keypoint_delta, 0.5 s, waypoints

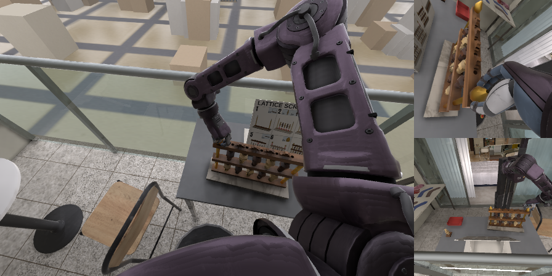R 43 444 313, -6 100 5, 72 8 -69, 29, tips 13 19 104, 20 59 105, 6 61 105, -8 36 47, -18 35 43. Base. Head -15 54. Camera 723, 0 81 58, 100 0 0

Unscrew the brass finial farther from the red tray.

R491500496571499526468500487t500496500i500504500m500503500r500499506l501498506 B500500500
